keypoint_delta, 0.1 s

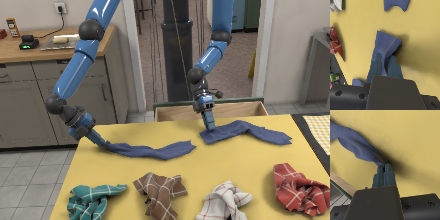R -302 711 904, 57 82 -1, -79 55 -25, 3. L 132 715 965, 18 70 -69, -26 71 65, 17. Base. Camera 1547, -4 54 84, 100 7 0

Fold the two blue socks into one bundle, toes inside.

R500500500496502499503498501 L499498508 B500500500
